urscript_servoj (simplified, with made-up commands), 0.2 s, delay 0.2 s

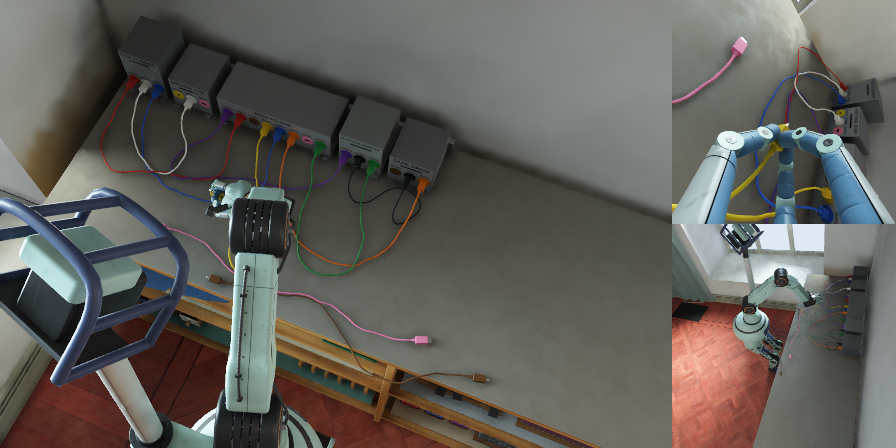R joints -18 39 109 -78 -42 90, 489 341 921, 22 78 -59, 91 5 41, 5, tips 0 -13 146, 1 1 140, -13 11 147. Torso joints 286. Base. Camera -197 -238 2512, 40 15 -90, 36 -93 0
servoj([-0.3065, 0.6811, 1.8958, -1.3644, -0.7273, 1.5780])
rq_move(245)
set_thumb([0.000, -0.013, 0.146])
set_index([0.001, 0.001, 0.140])
set_middle([-0.013, 0.011, 0.147])
set_torso([0.286])
set_base([0.000, 0.000, 0.0000])

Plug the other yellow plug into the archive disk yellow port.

servoj([-0.3074, 0.6802, 1.8972, -1.3631, -0.7262, 1.5765])
rq_move(240)
set_thumb([0.000, 0.008, 0.134])
set_index([-0.012, -0.007, 0.130])
set_middle([0.013, -0.007, 0.127])
set_base([0.001, 0.050, 0.0000])
